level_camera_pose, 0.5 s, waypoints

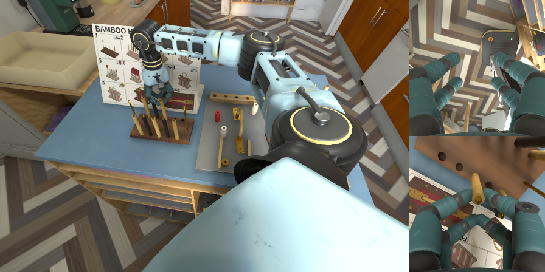R -162 460 503, -3 100 -2, -92 -4 -40, 6, tips 19 -10 129, 19 12 130, -19 5 128, -19 -4 128. L -403 197 -104, 0 100 0, 63 0 77, 40, tips 19 28 131, 19 -28 131, -19 -28 131, -19 28 131. Base. Head -51 54. Camera 566, 0 81 59, 100 0 0
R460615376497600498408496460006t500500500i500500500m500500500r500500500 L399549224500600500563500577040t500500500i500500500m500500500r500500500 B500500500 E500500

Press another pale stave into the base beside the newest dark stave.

R462607377497600498408497460026t500488501i500512500m500513502r500485502 L399549225500600500563500577040t500499500i500501500m500501500r500499500
